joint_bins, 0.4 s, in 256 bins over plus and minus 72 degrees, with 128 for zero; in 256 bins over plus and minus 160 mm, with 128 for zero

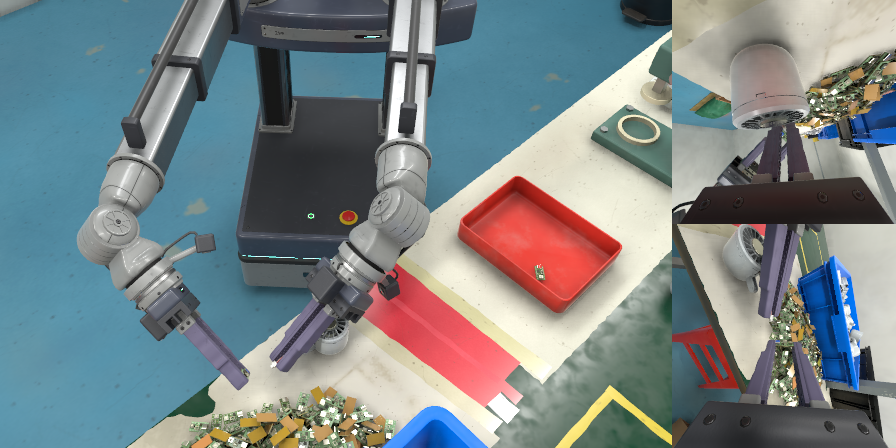R joints 5 169 177 55 -64 44, 914 -75 54, 50 69 -52, 64 11 76, 24. L joints -4 143 157 44 -53 -67, 881 -22 41, 56 -60 -58, 78 61 13, 6. Torso joints 440. Camera 1265 63 803, -63 -3 -78, -5 100 0

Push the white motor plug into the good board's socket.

126 126 126 122 128 133 0 124 119 118 115 145 97 1 128
